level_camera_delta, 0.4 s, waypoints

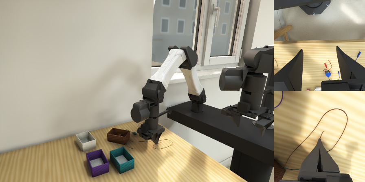R 96 439 679, -1 100 -1, 68 0 -73, 0. L 399 290 540, 1 100 1, 57 0 -82, 75. Camera 1251, 0 28 96, 100 -1 0

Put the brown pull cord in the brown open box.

R498468499496502505500 L500500500500500500500
